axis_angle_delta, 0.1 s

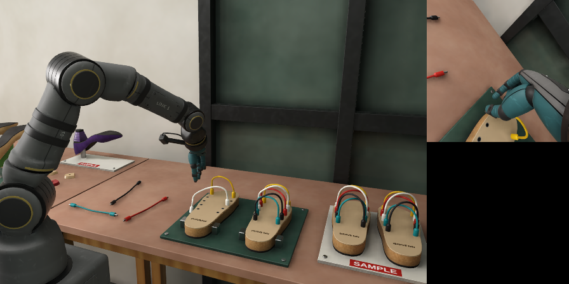R 502 -164 91, -9 -2 -100, 99 13 -10, 7, tips 13 25 105, 13 53 105, 5 37 62. Base. Camera -371 -593 454, 89 38 -26, 39 -92 -1

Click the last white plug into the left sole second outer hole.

position: 0.4 -0.2 -0.9; rotation: 0.94 0.29 0.19 4.1; gripper: 0.8; thumb: 0.0 0.0 0.0; index: 0.0 0.0 0.0; middle: 0.0 0.0 0.0
base: 0.0 0.0 0.0
